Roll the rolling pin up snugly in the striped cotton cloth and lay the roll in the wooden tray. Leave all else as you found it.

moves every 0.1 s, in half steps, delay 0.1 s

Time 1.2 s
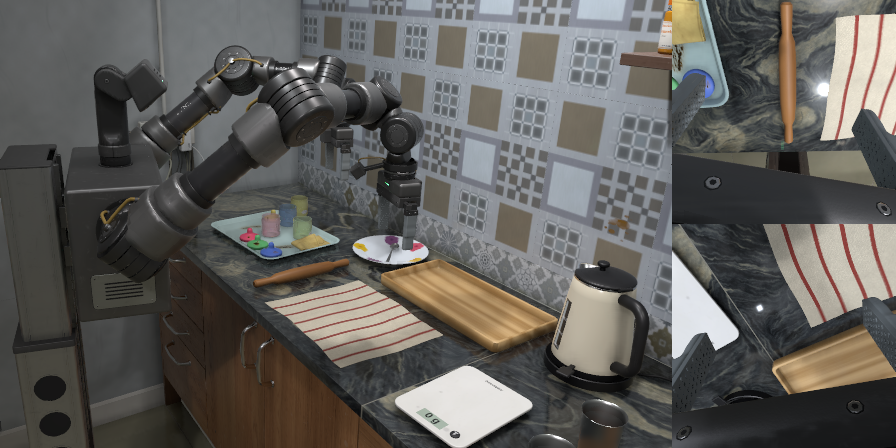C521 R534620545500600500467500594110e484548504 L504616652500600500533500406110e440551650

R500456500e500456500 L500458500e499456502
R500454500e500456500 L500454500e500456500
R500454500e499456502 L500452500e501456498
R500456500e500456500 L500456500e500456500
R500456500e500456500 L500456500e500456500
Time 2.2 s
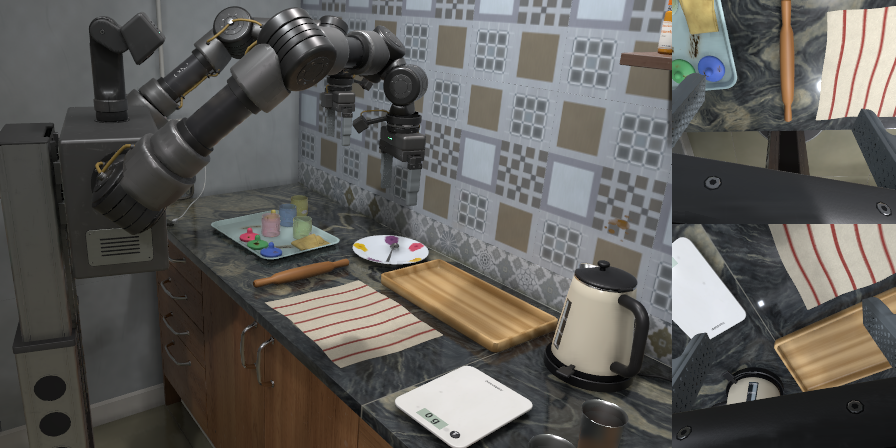C521 R534597545500600500467500594110e484525504 L504593652500600500533500406110e440528650

R498456499e500456500 L500456500e500456500
R500456500e500456500 L500456500e501456498
R500456500e499456502 L500454500e501456498
R500456500e500456500 L500456500e500456500
R500458500e500456500 L500458500e499456502
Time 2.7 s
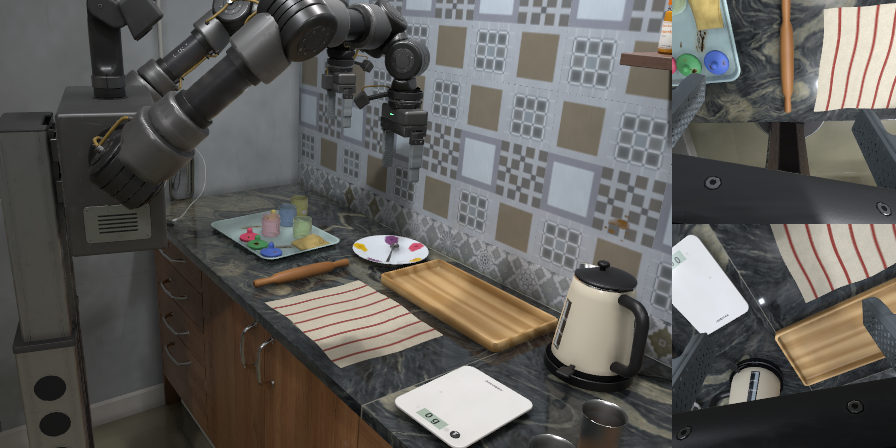C521 R534586545500600500467500594110e484514504 L504582652500600500533500406110e440516650

R500456500e500456500 L499456502e499456502
R498456499e500456500 L499456502e499456502
R500454500e500456500 L500456500e500456500
R500454500e500456500 L498456499e500456500
R500458500e500458500 L498458499e500458500
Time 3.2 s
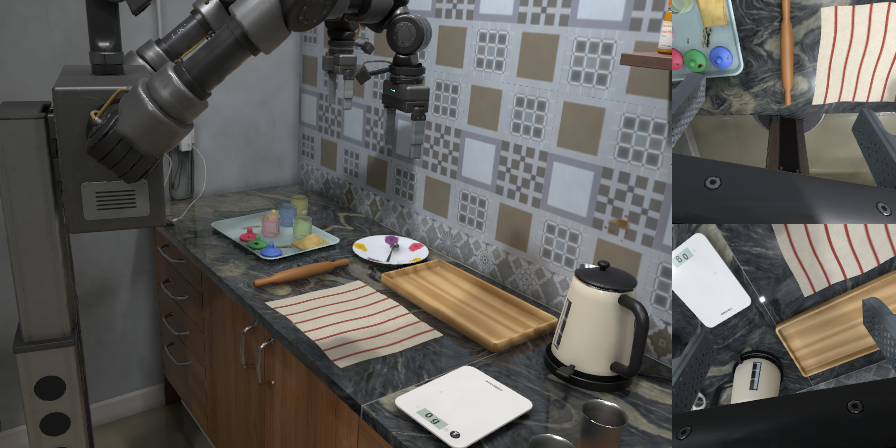C521 R534575545500600500467500594110e484502504 L504571652500600500533500406110e440505650

R498462499e501460498 L500462500e499460502
R498468499e504462495 L500466500e500462506
R500476500e506468496 L500474500e501468509
R500484500e503482497 L500484500e500480506
hold
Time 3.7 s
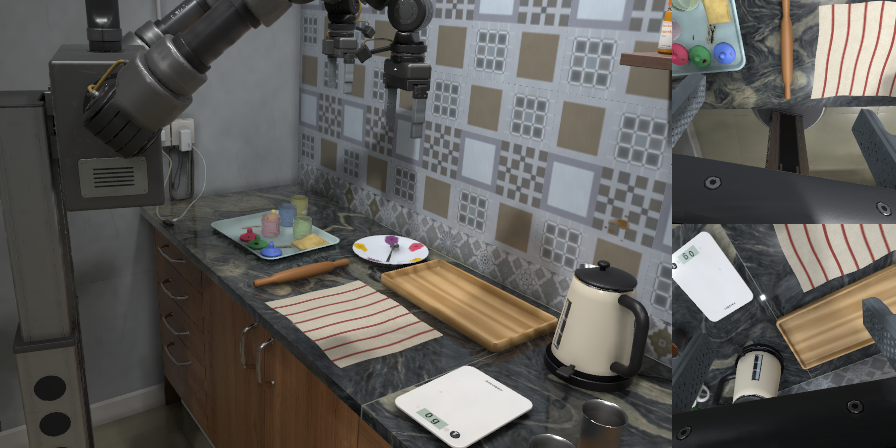C521 R534565545500600500467500594110e485492504 L504561652500600500533500406110e440495651

hold
hold
B500500504
B500500514
B500500528
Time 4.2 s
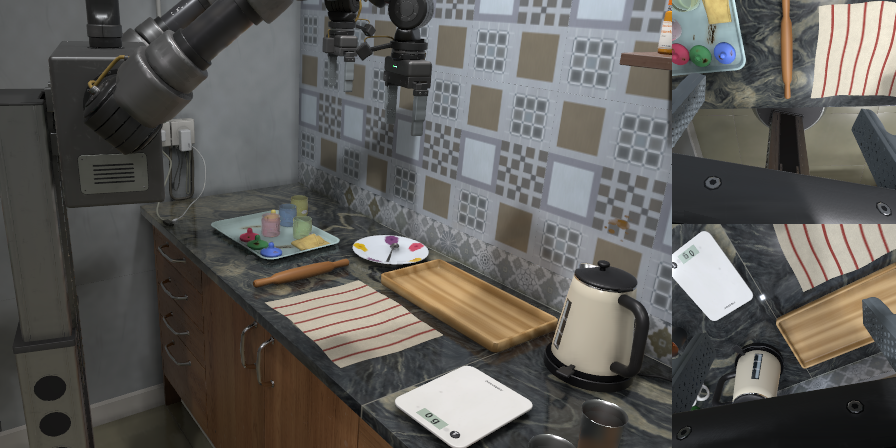C521 R534565545500600500467500594110e485492504 L504561652500600500533500406110e439494651

R499498508 L498500506 B500500541
B500500553
B500500563
L496500505 B500500570
R497498501 L495498503 B500500573
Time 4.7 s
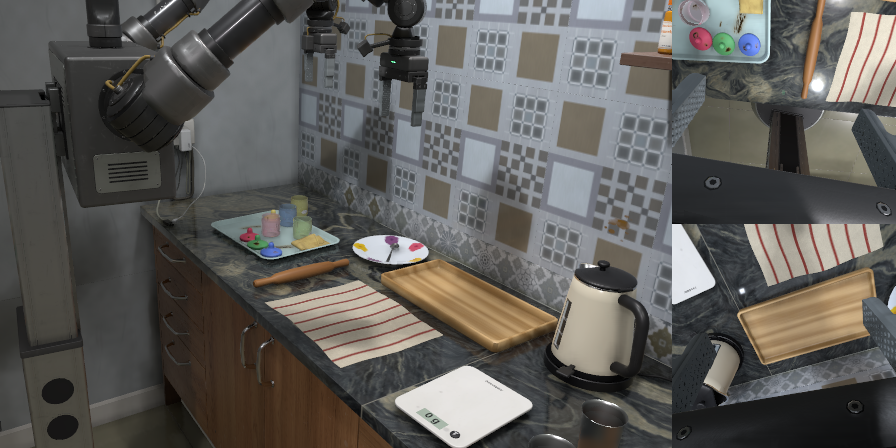C521 R534565572500600500452500588110e493492523 L487561672500600500548500412110e423494661

B500500575
B500500574
R498500499 B500500571
B500500564
L501500498 B500500555
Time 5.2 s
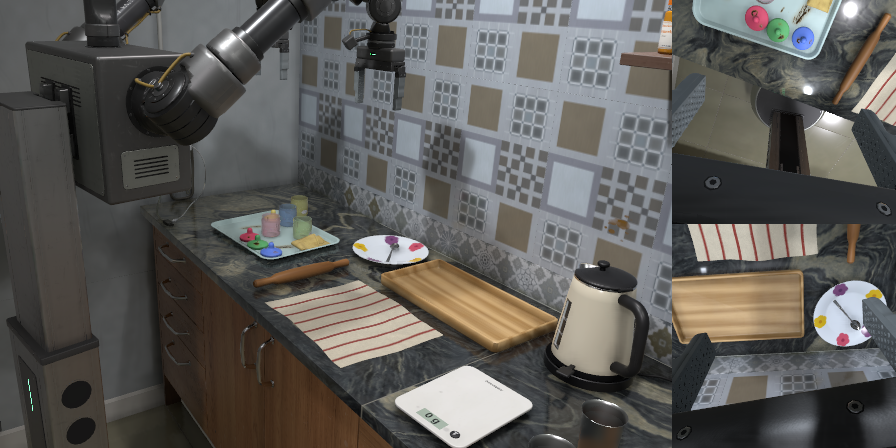C521 R525565614500600500430500571110e498492556 L452561698500600500570500429110e394494670

R501498496 B500500543
B500500532
R504500493 L504498493 B500500518
R504500495
R504500495 L506500496
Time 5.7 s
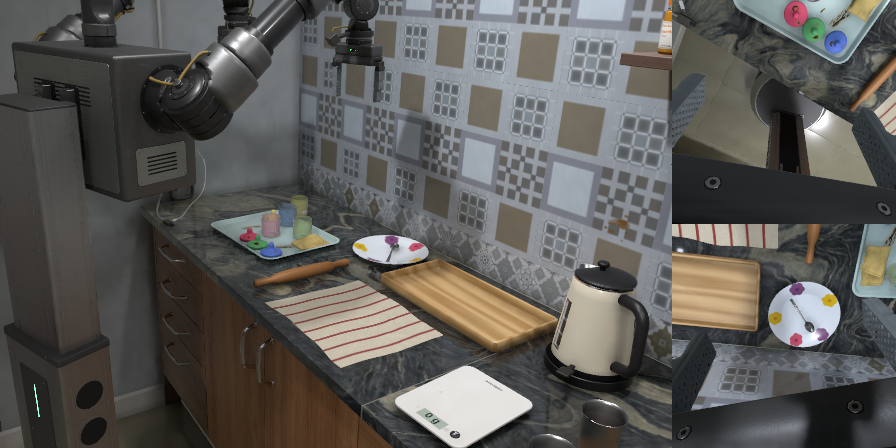C521 R514565636500600500420500560110e497492574 L430561708500600500580500440110e377494671

hold
hold
hold
hold
R494506500500492500460
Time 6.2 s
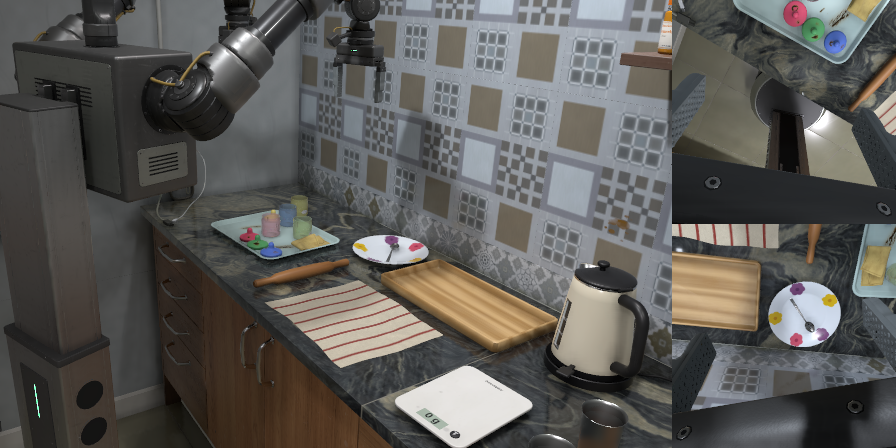C521 R515565635500600500420500560110e498492573 L431561707500600500580500440110e378494671

R488518498500480500500
R480536498500460500500
R470552496500442500500
R459568497500424500500
R453578497500414500500e528530499
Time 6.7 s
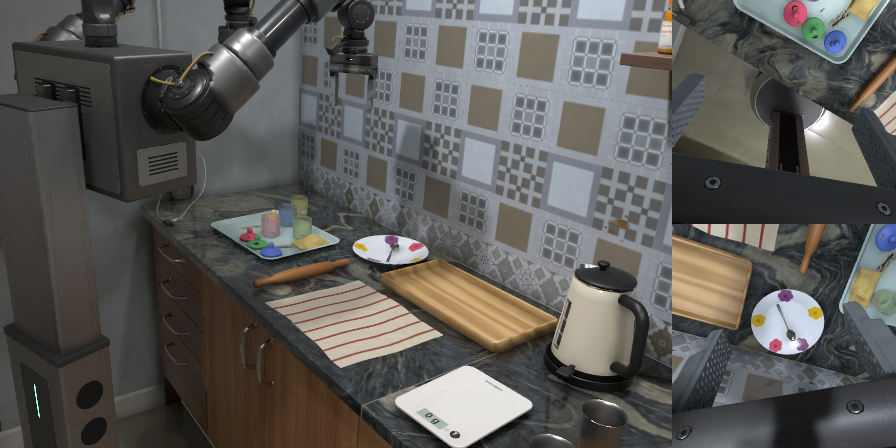C521 R511571634500600500407500538077e500493572 L431561707500600500580500440110e378494671

R451584496500412500500e532540506
R453586497499414502500e534548513
R454590498499414502500
R457592496500416500500
R457594496502416501500
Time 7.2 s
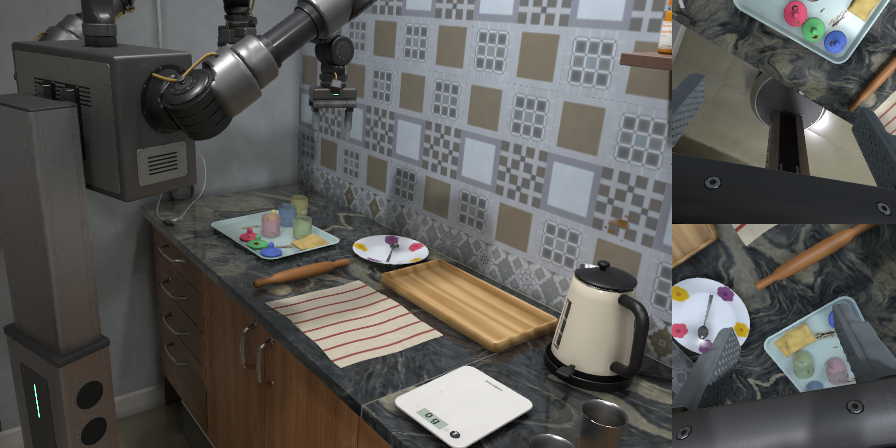C521 R499593634500600499407500462070e507503575 L431561707500600500580500440110e378494671

R457594496502418501500e515556532
R457598496500420500500e513562538
R459600497500422500500
R463600498500424500500e505568542
R463604496500426500500e508580540
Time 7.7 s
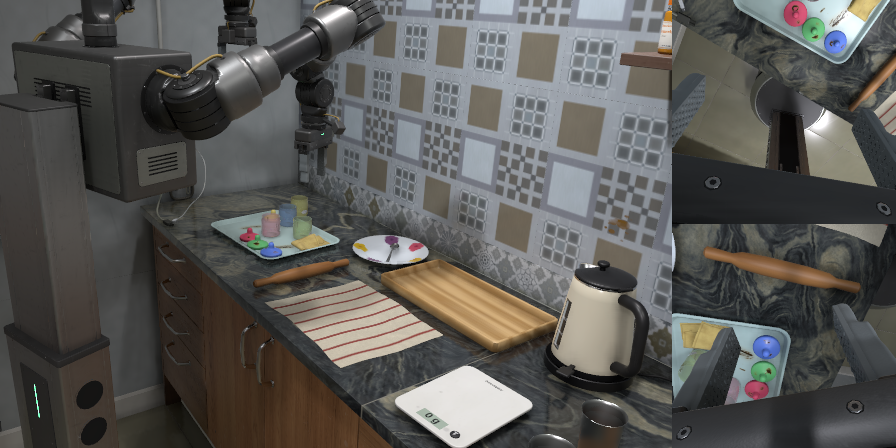C521 R488618633500600500456500410070e510517584 L431561707500600500580500440110e378494671

R463606496499428502500e501582542
R465604497502430501500
R467606498502432501500e498588533
R469606498500434500500e499604527
R473600498500440500500e498602520
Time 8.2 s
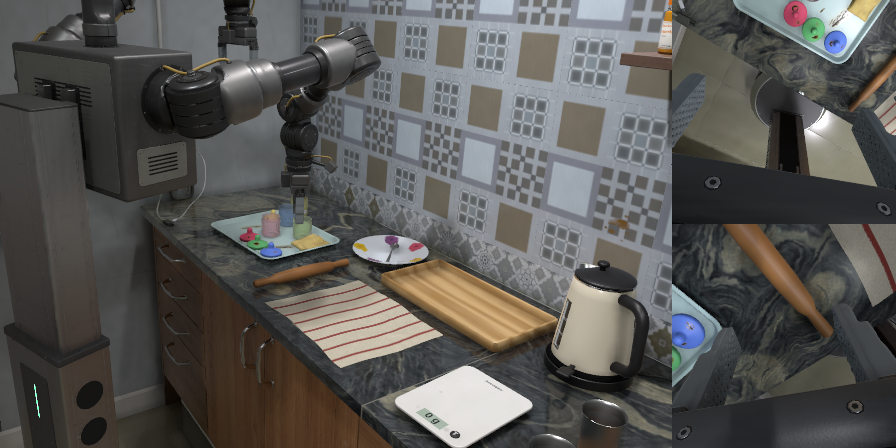C521 R479646632500600500519500402070e510538594 L431561707500600500580500440110e378494671

R478586497500450500500e495588515
R484560499502466501500e496564507
R490538499503478499500e497542503
R496518499e501522498
hold
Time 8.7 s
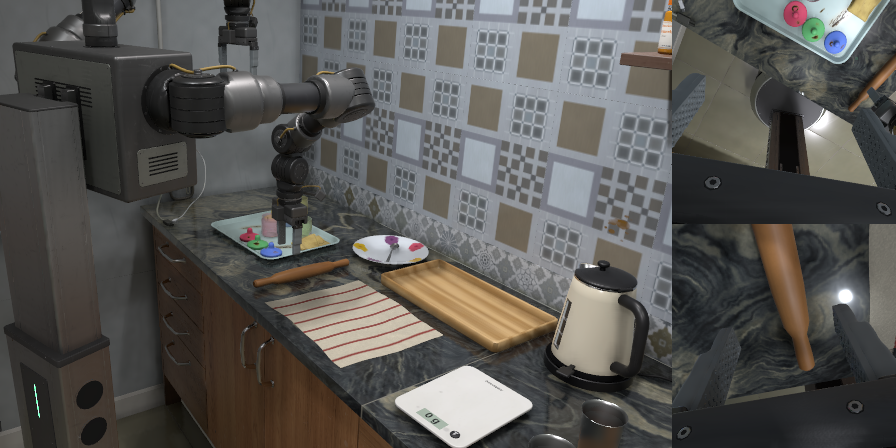C521 R474665631500600500555500417070e508558598 L431561707500600500580500440110e378494671

R500498500500500500500
hold
hold
R500500500
R502502501500500500492
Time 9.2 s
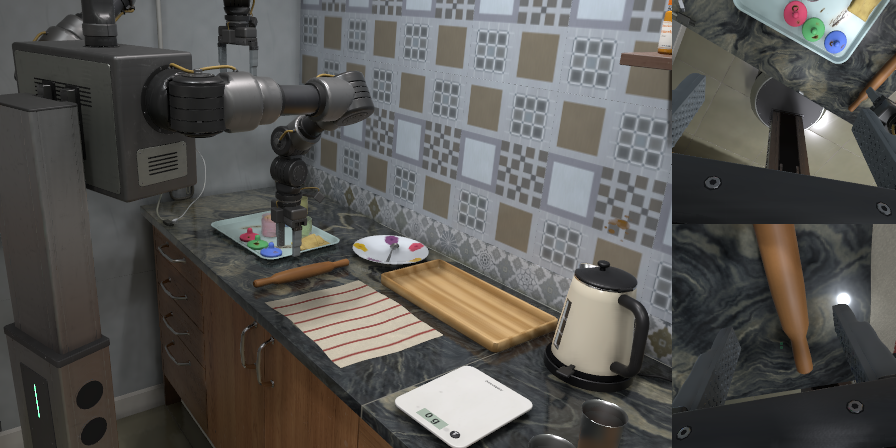C521 R474666631500600500557500418070e508559598 L431561707500600500580500440110e378494671

R513510506
R525520513
R541536522
R550548527500502500500e499538496
R541556522e499558491
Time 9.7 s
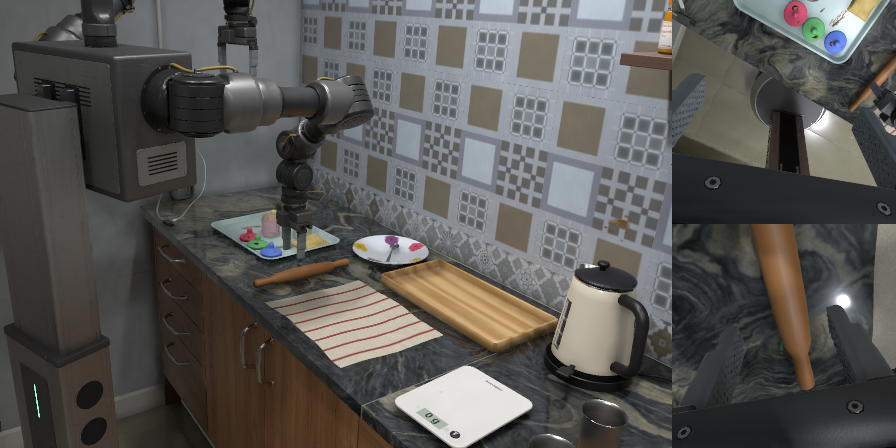C521 R479670634500600500557500418062e509562597 L431561707500600500580500440110e378494671

R525558513e496554492
R509552505
R501542503
R497524501
hold
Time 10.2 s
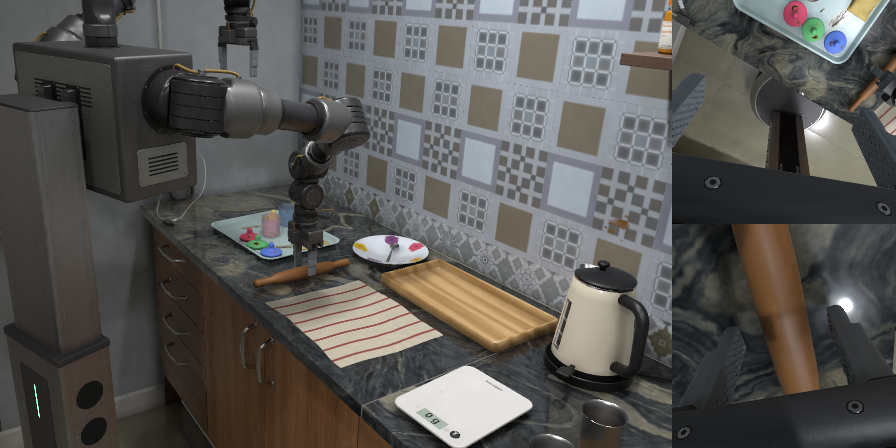C521 R485683638500600500556500417062e507574597 L431561707500600500580500440110e378494671

hold
R503498499500500500460
R503498499500500500460
R500500500500500500460
R498500499500500500469
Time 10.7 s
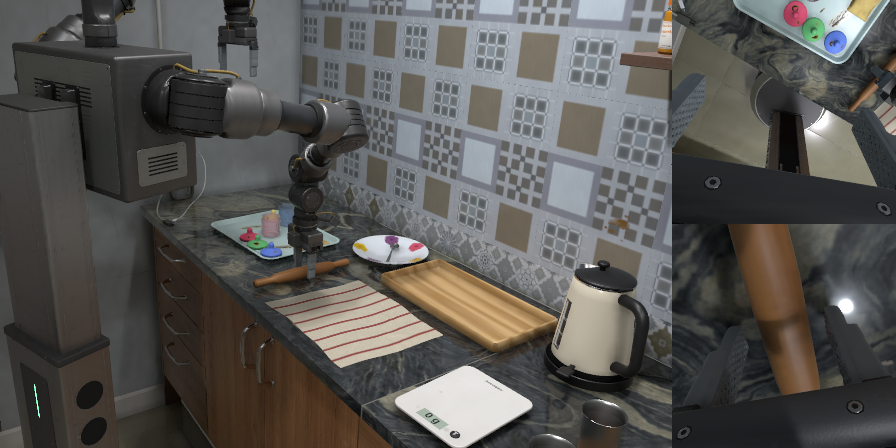C521 R485685637500600500556500417051e506575597 L431561707500600500580500440110e378494671

hold
hold
hold
hold
R505486491
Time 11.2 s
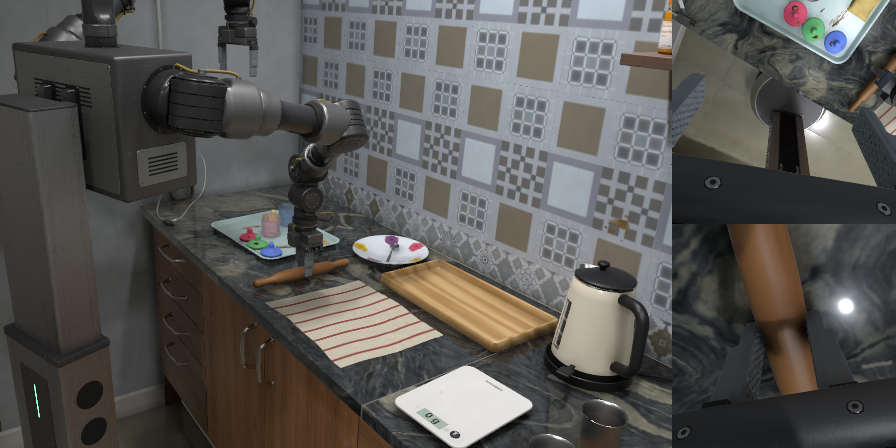C521 R485685637500600500556500417032e506575597 L431561707500600500580500440110e378494671

R511470478
R523456455
R534454429500502500500
R545468408
R552486395499504502500e564492395
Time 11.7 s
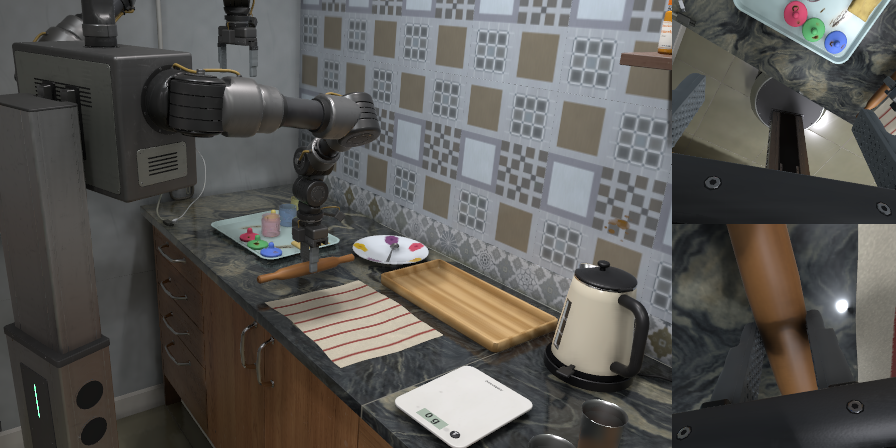C521 R489677629501600500556500417032e514569589 L431561707500600500580500440110e378494671

R554498387e559502385
R556500388500504500500
R551502397
R545508409
R533520431500502500500e515520423
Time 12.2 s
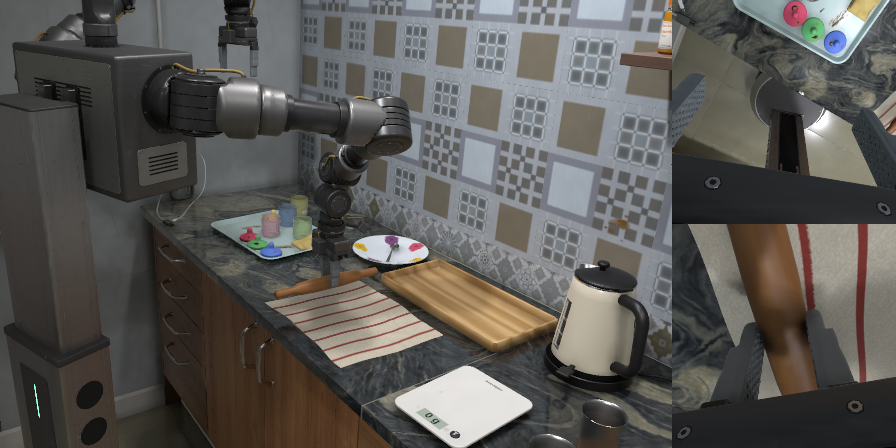C521 R503676602500600500553500415032e528567562 L431561707500600500580500440110e378494671

R524534447e507532441
R516538465e501530465
R512534477
R506520489
R501506496
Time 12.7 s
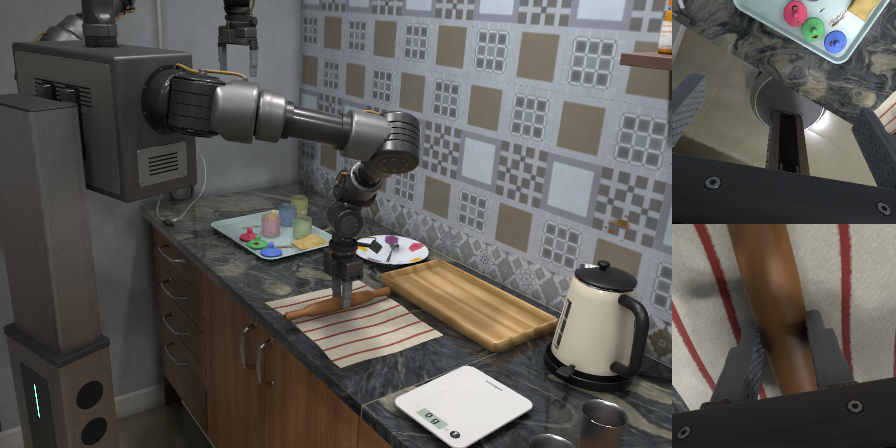C521 R509683589500600500553500415032e531573548 L431561707500600500580500440110e378494671

hold
hold
hold
R500500500500500500518
hold
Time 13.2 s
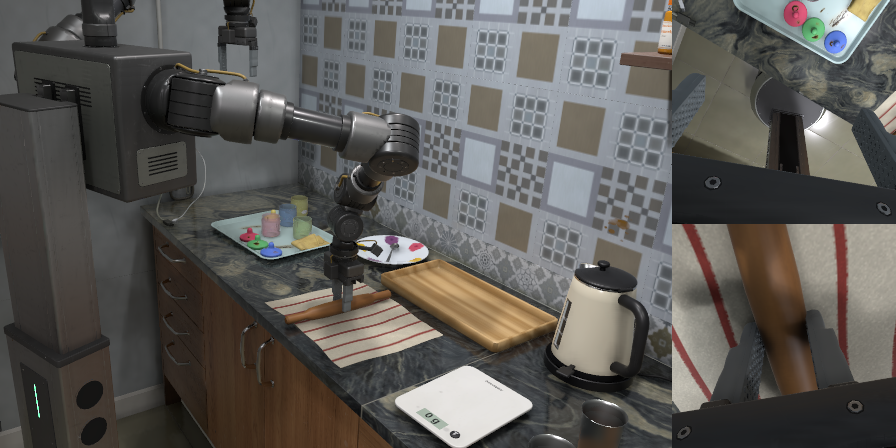C521 R510684589500600500552500415032e531573548 L431561707500600500580500440110e378494671

hold
hold
R500490500
R499472502
R496450513
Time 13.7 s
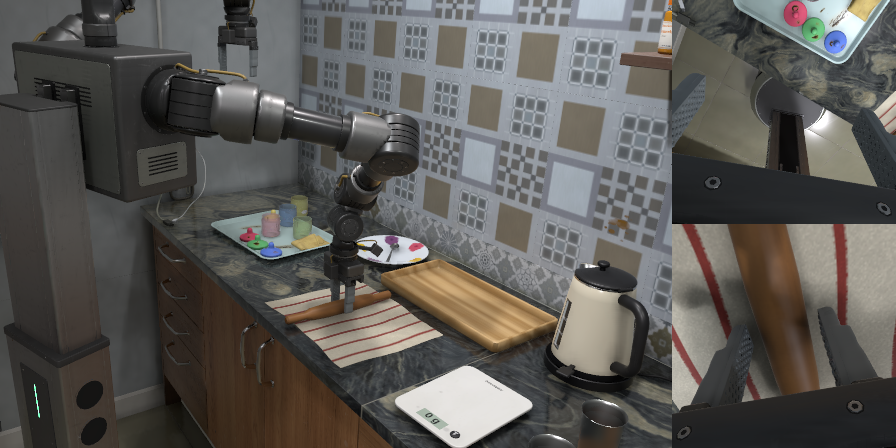C521 R510684589500600500552500415050e531573548 L431561707500600500580500440110e378494671

R487434534
R474444561497500501472
R459476592
R451514604
R452540600e460530607
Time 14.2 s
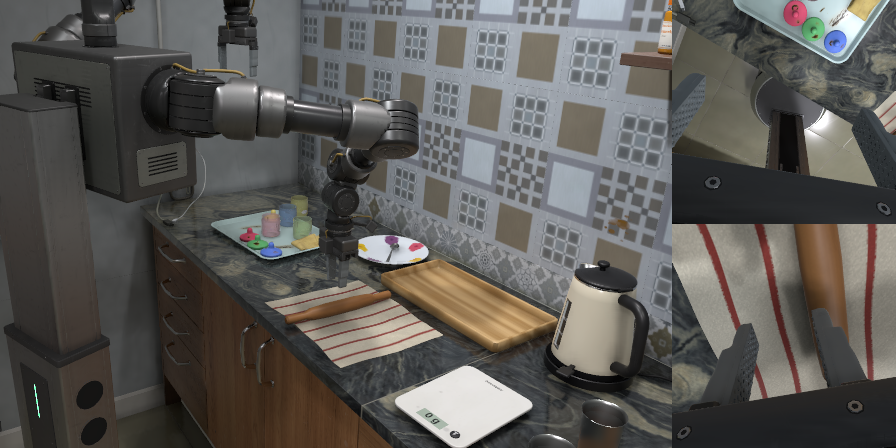C521 R505672600500600500552500415034e530567557 L431561707500600500580500440110e378494671

R463552572
R482554536
R493548508
R499538497503500499500
R501524498
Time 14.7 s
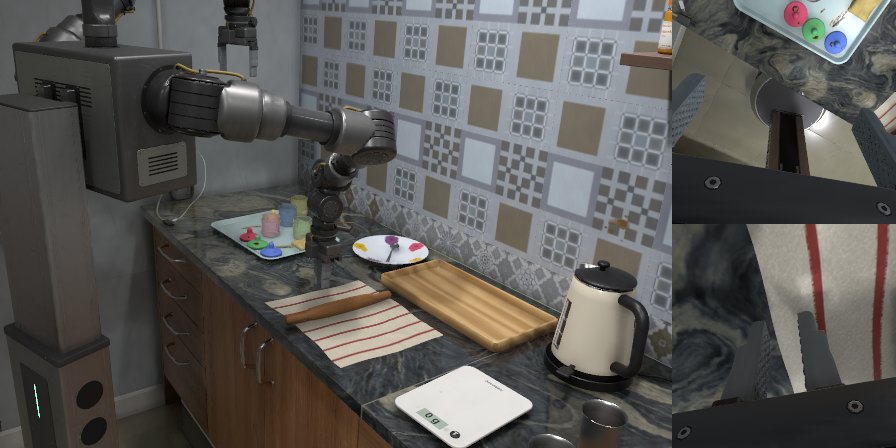C521 R497684616500600499552499415022e521576575 L431561707500600500580500440110e378494671

R500512500
hold
R500500500
hold
hold
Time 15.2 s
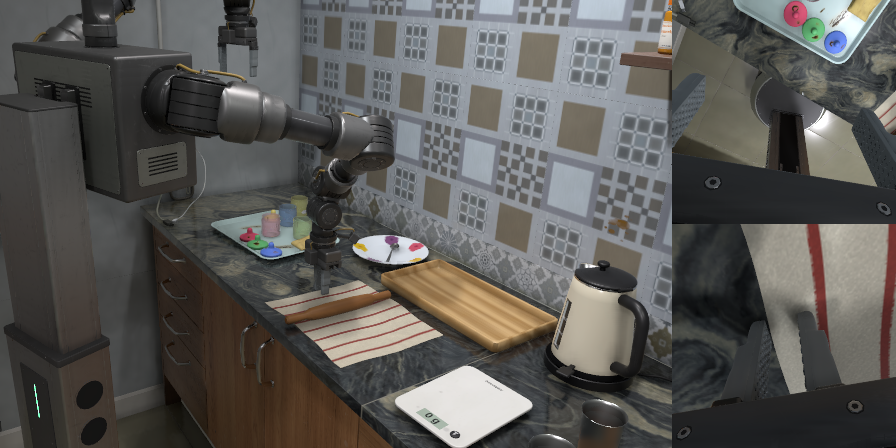C521 R497687616500600500552500415022e521579575 L431561707500600500580500440110e378494671

R500502500
R500506500
hold
hold
hold
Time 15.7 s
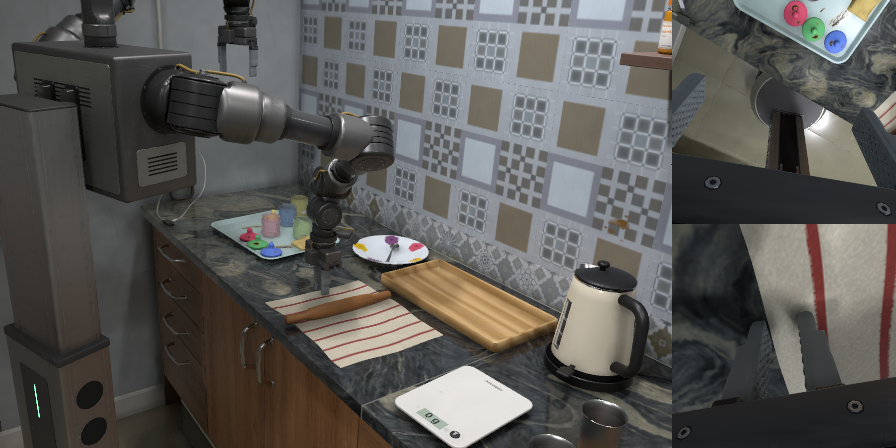C521 R497688615500600500552500415022e521579575 L431561707500600500580500440110e378494671

hold
R501504496500500500490
R504504495500500500490
R505504491500500500490
R505504491500500500494
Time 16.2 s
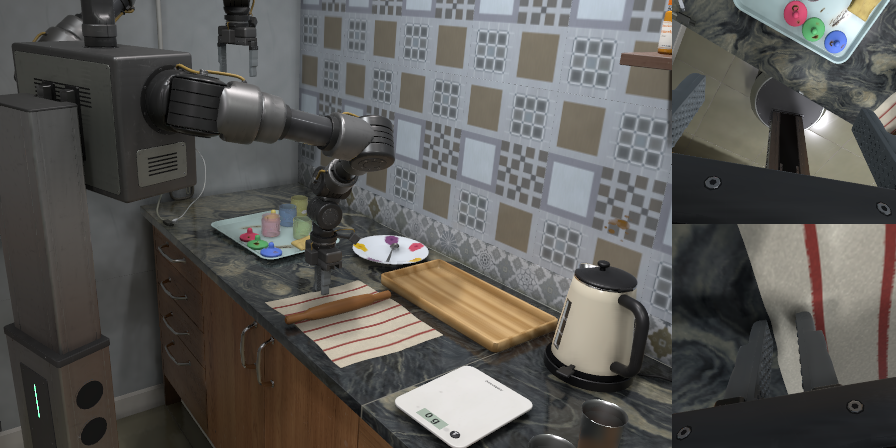C521 R497688615500600500552500415012e521579574 L431561707500600500580500440110e378494671

R506504489500500500494
R506504489500500500494
R502504494500500500495
hold
R501496498
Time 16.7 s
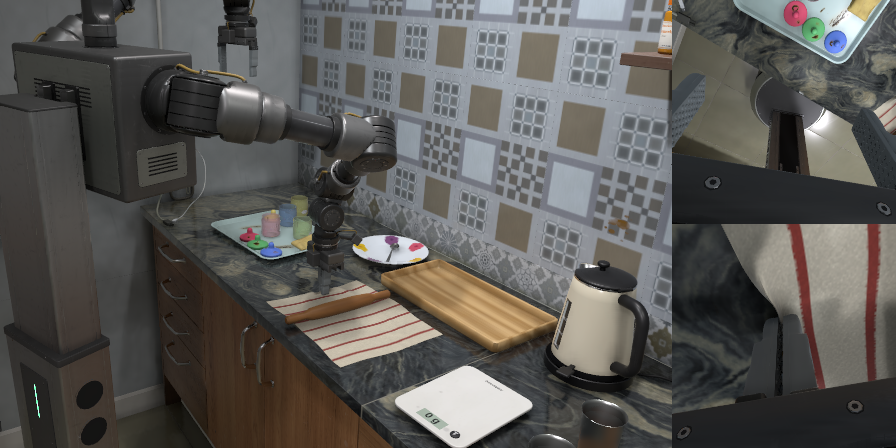C521 R498688613500600500552500415002e522579572 L431561707500600500580500440110e378494671

R502486494
R505468491
R509454484
R516446472
R524444459
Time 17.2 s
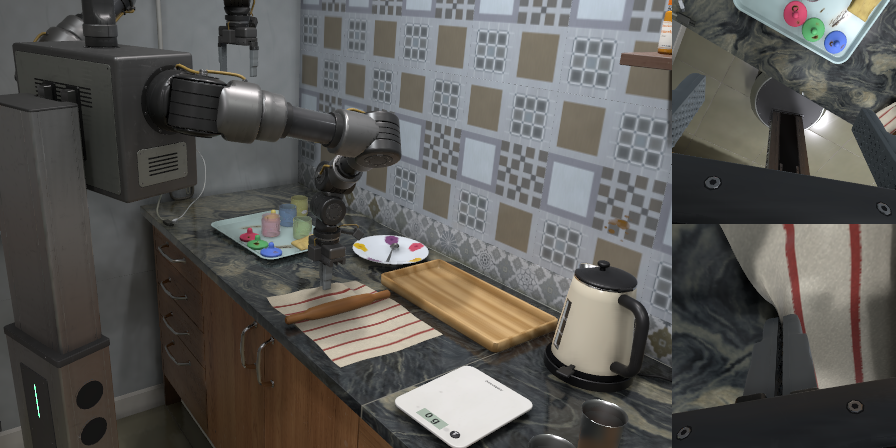C521 R500682611500600500552500415002e524575570 L431561707500600500580500440110e378494671

R529452451e523460449
R533462444e521464442
R538474437e520472433
R538484435
R538496435
